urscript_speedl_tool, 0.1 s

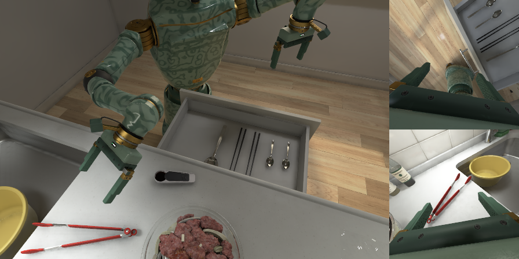R -255 481 233, -60 53 -60, -71 1 71, 110. L 324 456 691, 0 100 1, -91 0 -42, 110. Camera 735, -2 77 63, 100 3 0

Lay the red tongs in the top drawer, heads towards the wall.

speedl(in_tool([-0.071, 0.004, 0.042, 0.00, 0.00, 0.00]), a=5) # right
rq_move(0) # right
speedl(in_tool([0.000, -0.002, 0.085, 0.00, 0.00, 0.00]), a=5) # left
rq_move(0) # left
